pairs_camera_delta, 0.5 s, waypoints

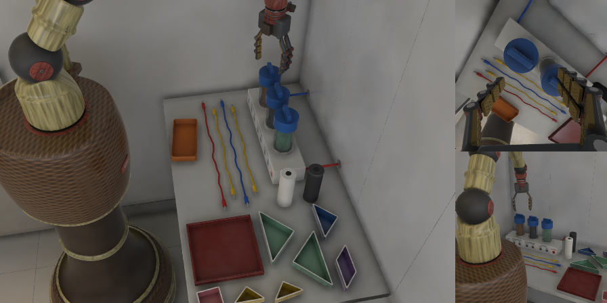R 144 -299 1557, 0 67 74, 76 48 -44, 94. Camera 1273, 0 -66 -75

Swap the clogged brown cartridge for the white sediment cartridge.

position x=+15 y=-23 z=+45 rotation rx=+0.6 ry=+4.8 rz=+5.2
